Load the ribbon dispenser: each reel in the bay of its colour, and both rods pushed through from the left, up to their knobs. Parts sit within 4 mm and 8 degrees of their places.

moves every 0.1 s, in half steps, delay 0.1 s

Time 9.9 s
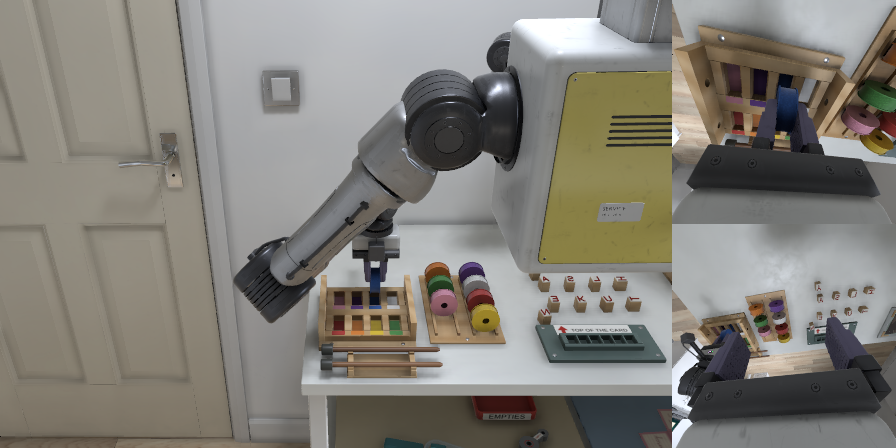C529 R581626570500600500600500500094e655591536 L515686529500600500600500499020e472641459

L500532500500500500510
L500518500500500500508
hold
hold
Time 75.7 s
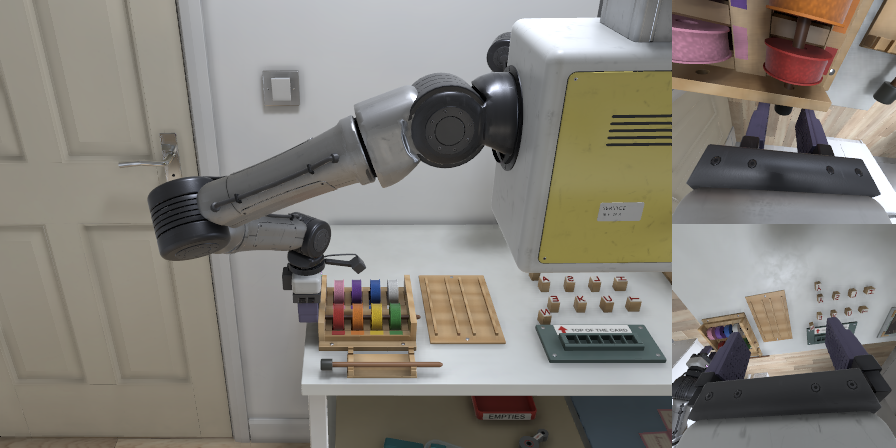C529 R581626570500600500600500500094e655591536 L481693508500600500499500400035e444605447

L515466440
L516488426
L517500419
L519502419
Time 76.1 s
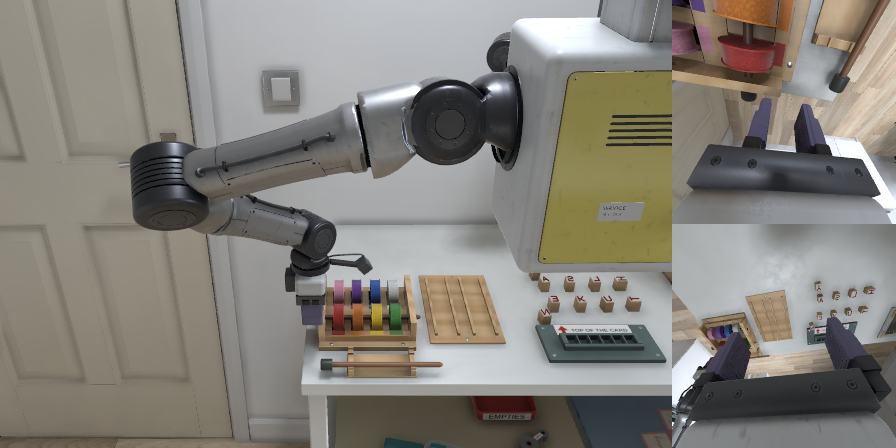C529 R581626570500600500600500500094e655591536 L484686493500600500499500400032e440592446

L517506423
L515514432
L510526455
L504532481
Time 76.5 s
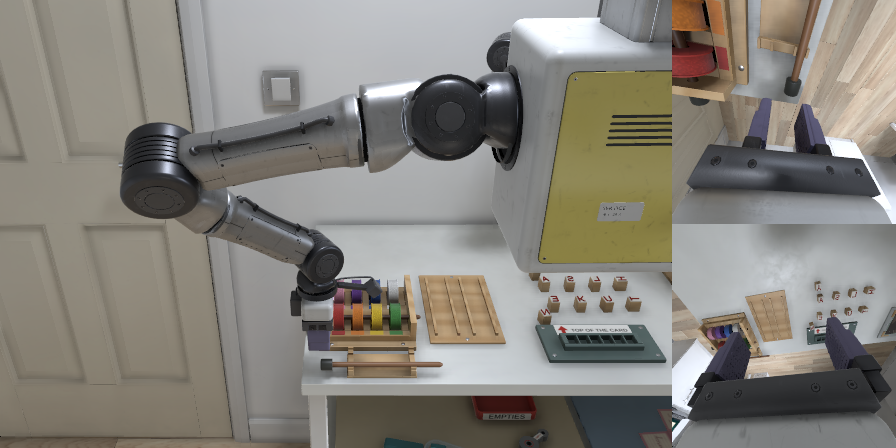C529 R581626570500600500600500500094e655591536 L487687479500600500499500400032e438586444

L503522495
L500508500
hold
hold
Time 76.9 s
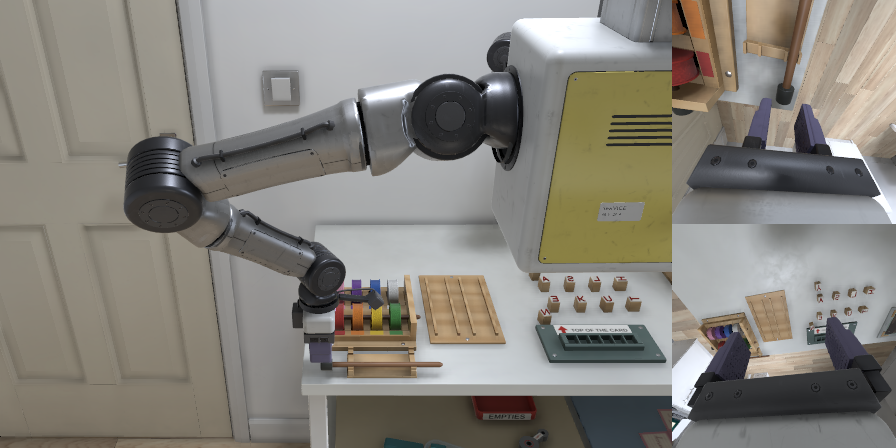C529 R581626570500600500600500500094e655591536 L488692477500600500499500400032e439590442

L500514500
L500528502
L500534500
L500532500
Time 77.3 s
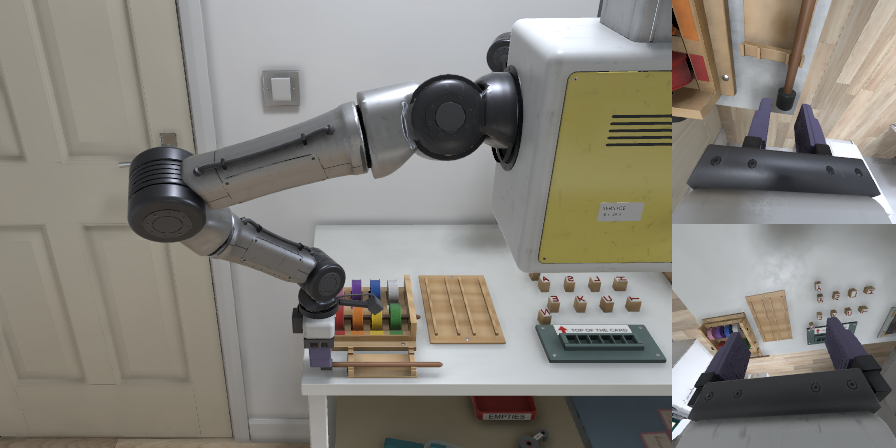C529 R581626570500600500600500500094e655591536 L488696477501600500499500400032e440593441

L498530500
L500526500
hold
L500504500
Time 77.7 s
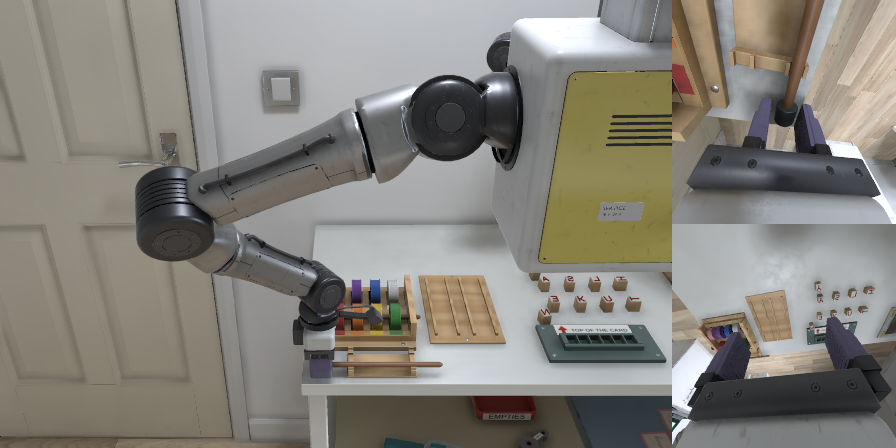C529 R581626570500600500600500500094e655591536 L488701477501600500499500400032e442599439

hold
L500500500500500500481
hold
hold
hold
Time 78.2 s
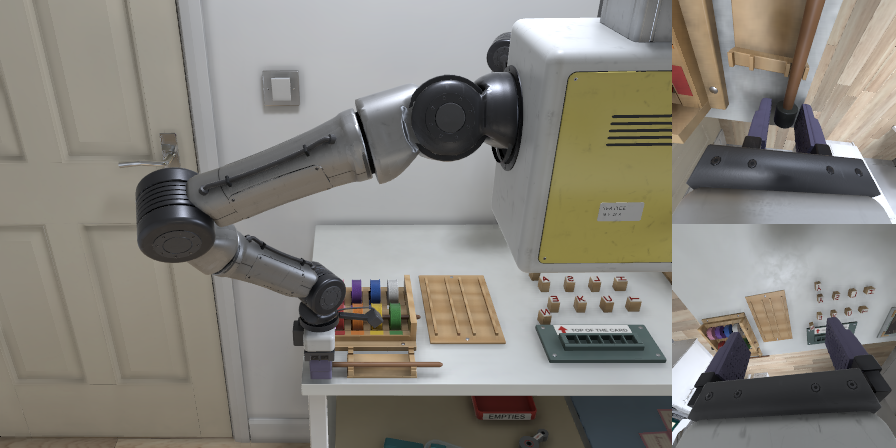C529 R581626570500600500600500500094e655591536 L488702477500600500499500400032e442599439

hold
hold
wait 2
L500480500
L498458502
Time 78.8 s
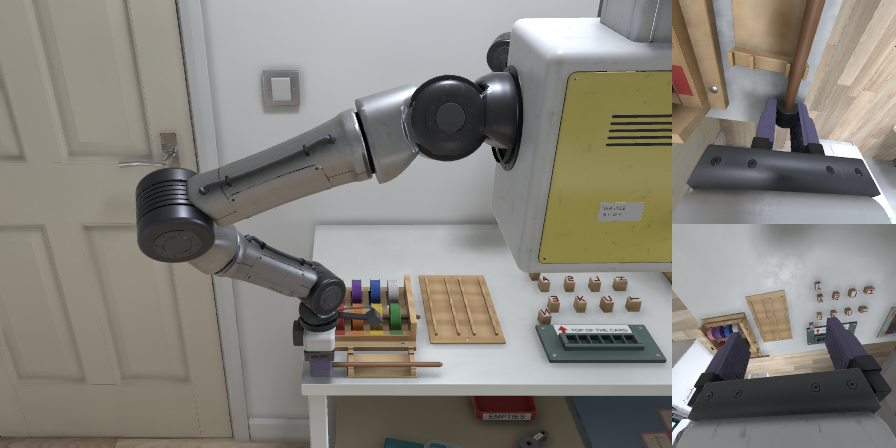C529 R581626570500600500600500500094e655591536 L488702477500600500499500400021e442599439

L489438508
L479426518
L458440537
L439466553
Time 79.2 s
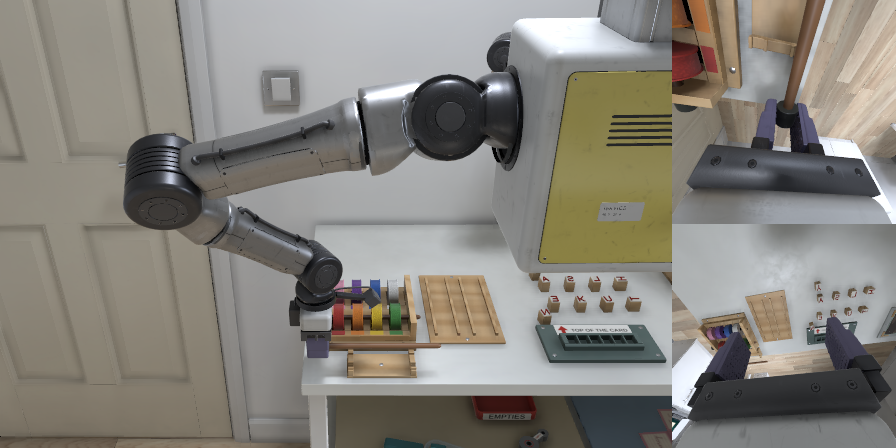C529 R581626570500600500600500500094e655591536 L486689479500600500499500400021e438586444

L429486563500500500500
L425496566
L425500566
L427500563
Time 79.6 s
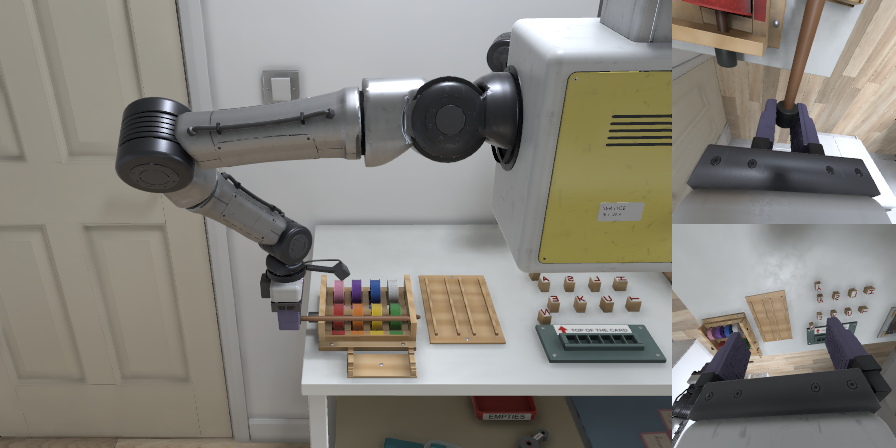C529 R581626570500600500600500500094e655591536 L471685491500600500499500400021e437578448

L427500563
L425500566
L425500566
L425500566
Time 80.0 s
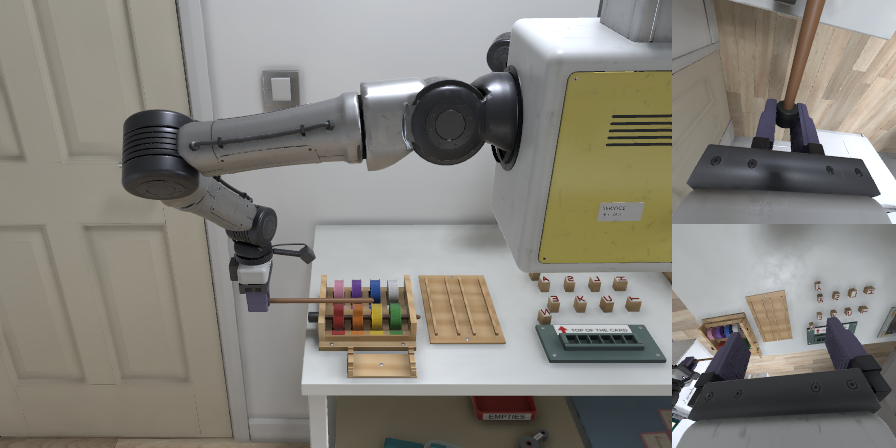C529 R581626570500600500600500500094e655591536 L457685504501600500499500400021e438583448

L425500566
L425502564
L425508564
L430518561
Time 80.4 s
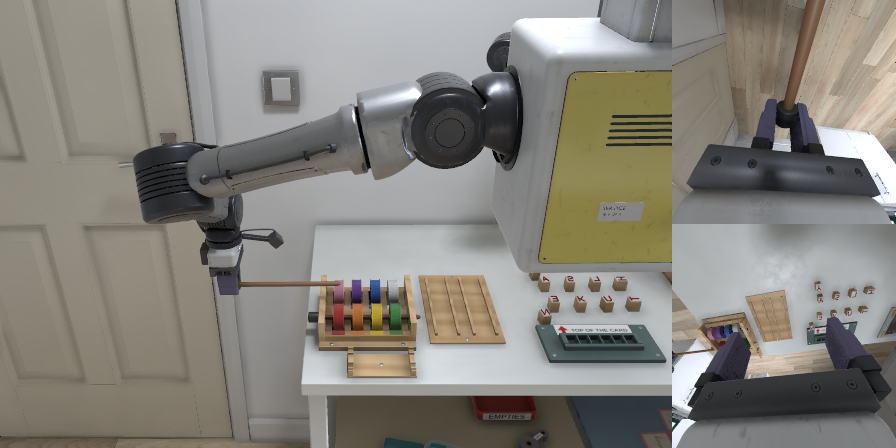C529 R581626570500600500600500500094e655591536 L441685518501600500499500400021e441595451

L454540544
L474560523
L489556508
L496540501
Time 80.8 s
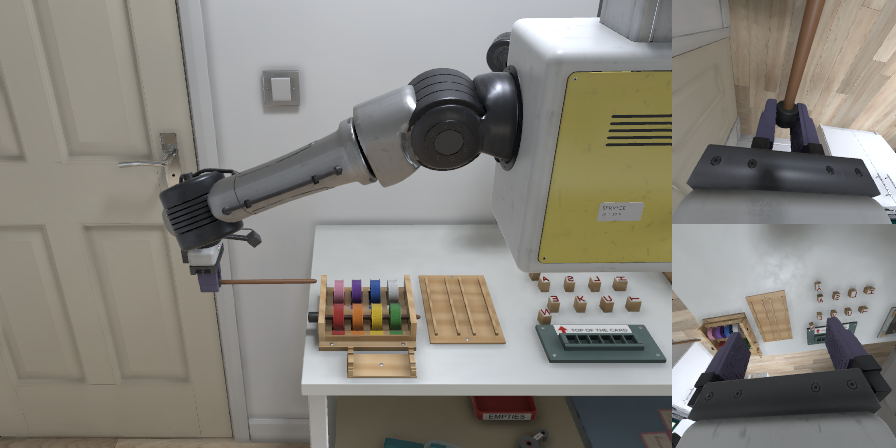C529 R581626570500600500600500500094e655591536 L428693529501600500499500400021e447610459

L498520498
hold
hold
L508500500
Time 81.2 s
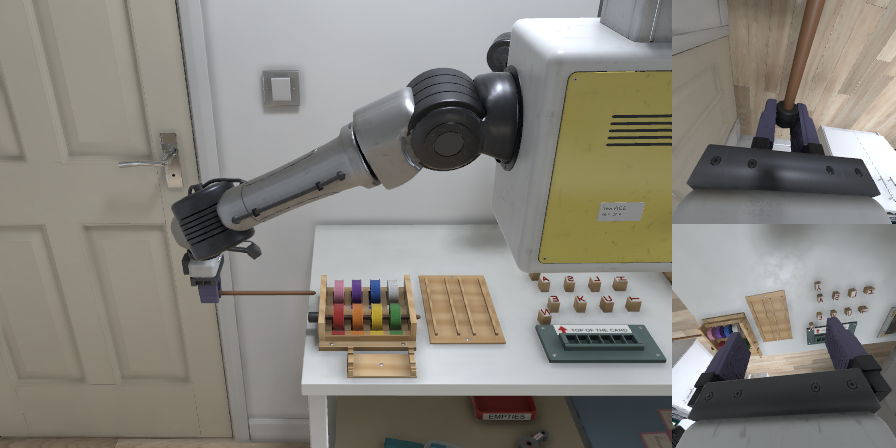C529 R581626570500600500600500500094e655591536 L428698530500600500499500400021e450613461

L518500498
L526500499
L530500498
L543500500
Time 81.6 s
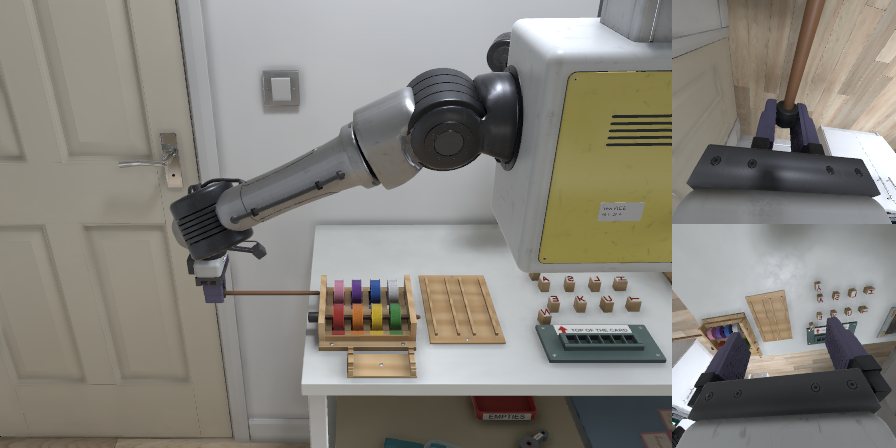C529 R581626570500600500600500500094e655591536 L431698529500600500499500400021e449613460

L557500499
L569500499
L573500500
L576500501
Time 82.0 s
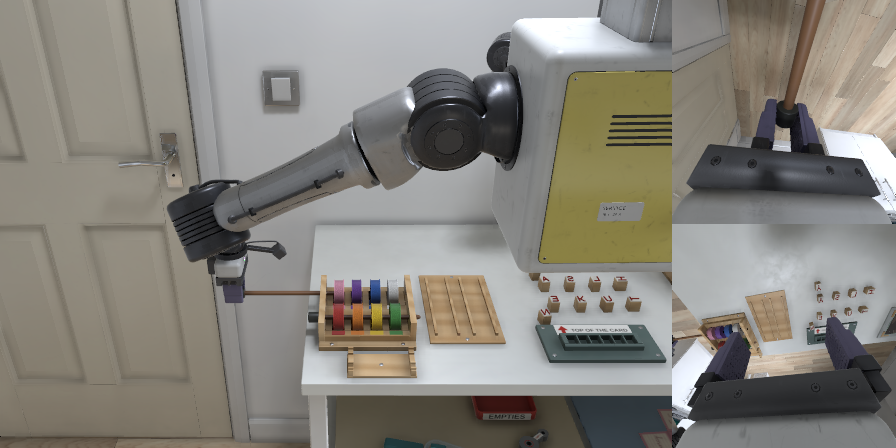C529 R581626570500600500600500500094e655591536 L443698529500600500499500400021e449613458

L577500499
L577502499
L577502499
L578500501
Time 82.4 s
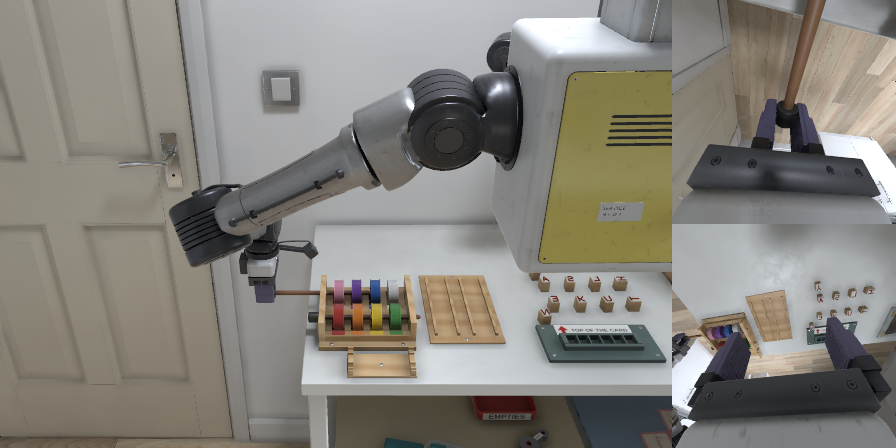C529 R581626570500600500600500500094e655591536 L459698529500600500499500400021e450614457

L575500499
L567500501
L555500499
L539500501
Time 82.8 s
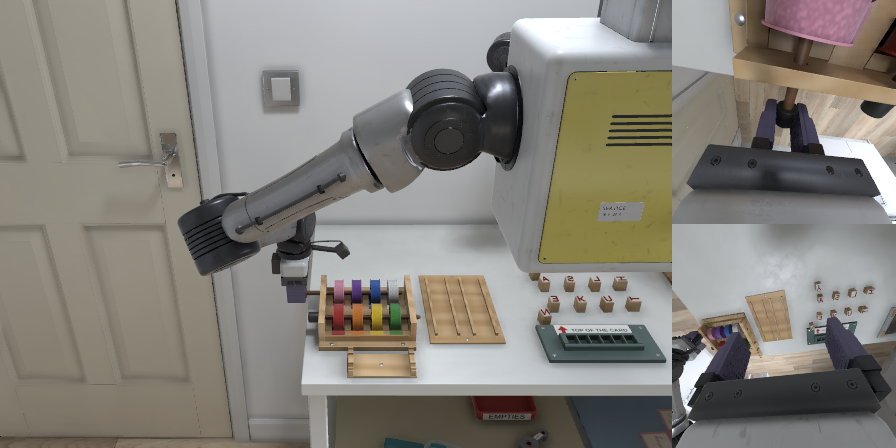C529 R581626570500600500600500500094e655591536 L474698529500600500499500400021e452619458

L524500499500500500513
L512498500
hold
hold
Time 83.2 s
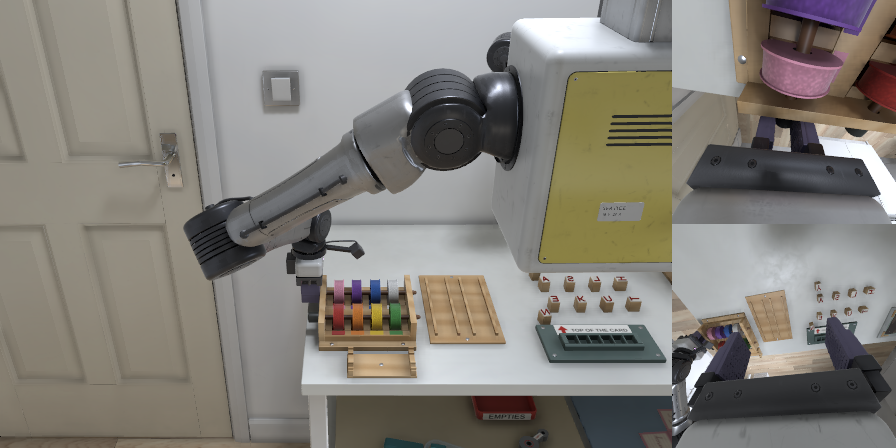C529 R581626570500600500600500500094e655591536 L481698529500600500499500400021e454621458

hold
hold
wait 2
L488480500500500500537
L474456501
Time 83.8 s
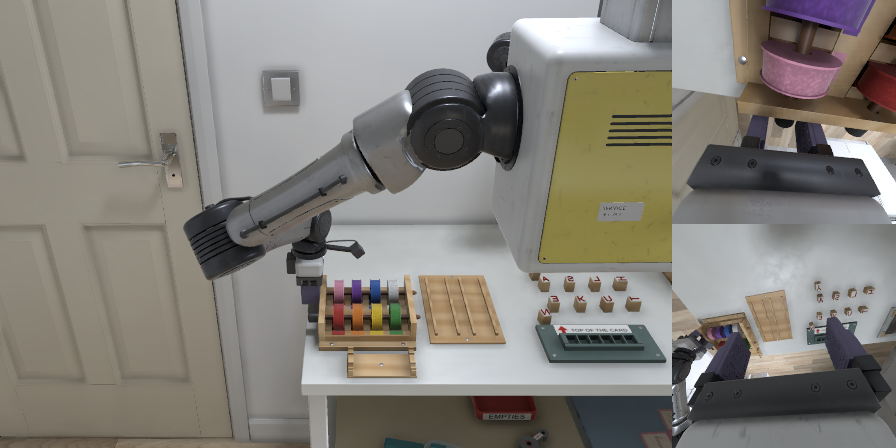C529 R581626570500600500600500500094e655591536 L481698529500600500499500400034e454621459

L464432501
L463422499
L464418501
L465418501
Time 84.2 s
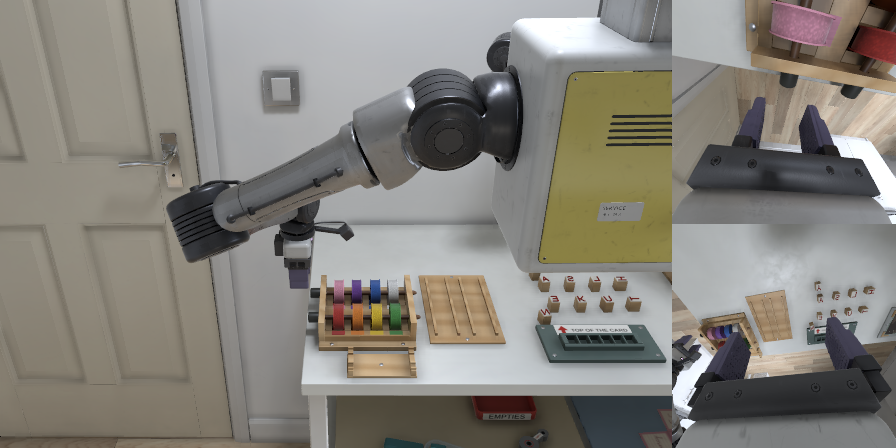C529 R581626570500600500600500500094e655591536 L475685529500600500499500400049e448611457

L469428500
L476444501
L488470500
L496490501
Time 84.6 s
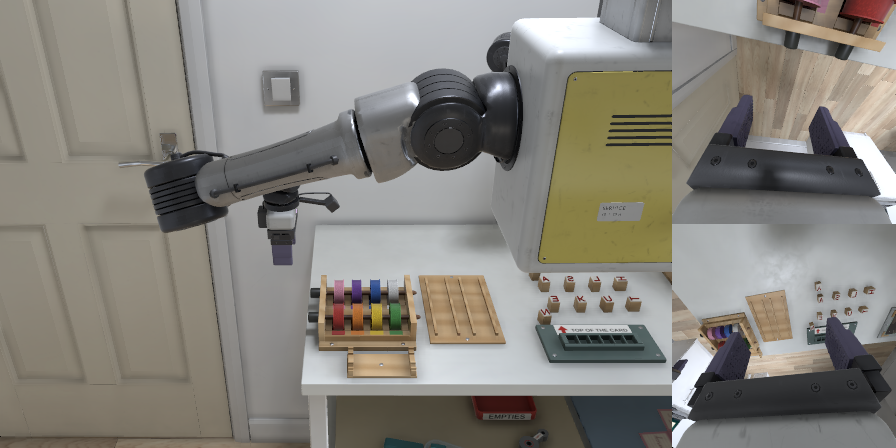C529 R581626570500600500600500500094e655591536 L468669529500600500499500400071e442598456

hold
hold
hold
hold
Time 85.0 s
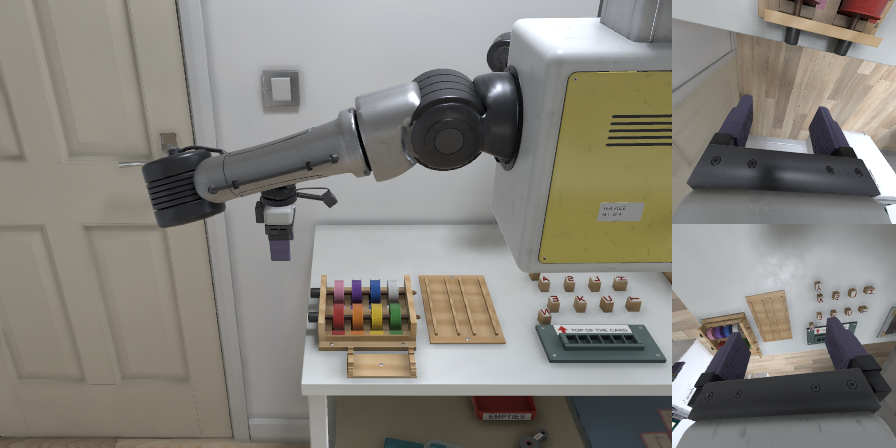C529 R581626570500600500600500500094e655591536 L467668529500600500499500400071e442597456

hold
hold
hold
hold
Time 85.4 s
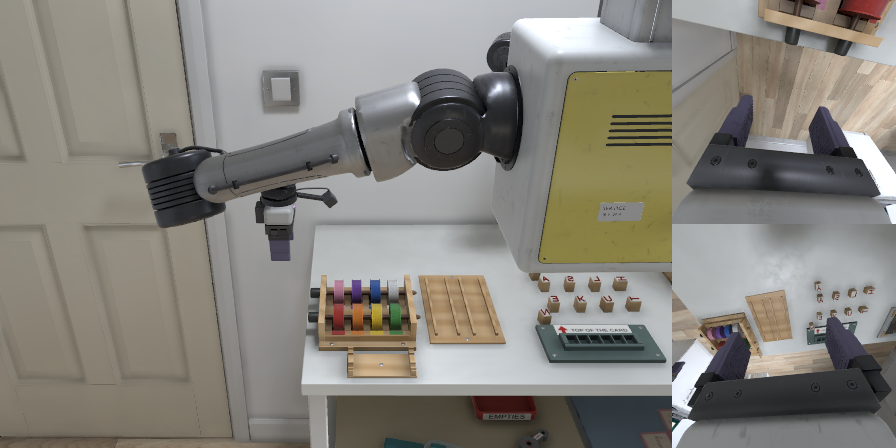C529 R581626570500600500600500500094e655591536 L467668529500600500499500400071e442597456

hold
hold
hold
hold
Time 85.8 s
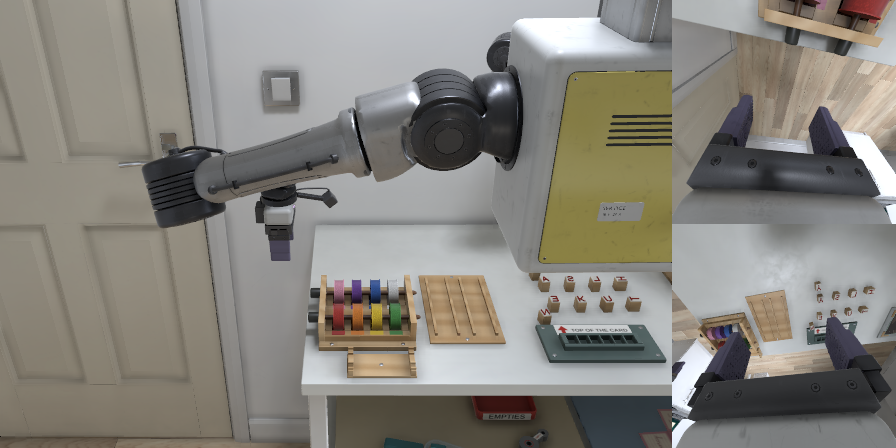C529 R581626570500600500600500500094e655591536 L467668529500600500499500400071e442597456

done
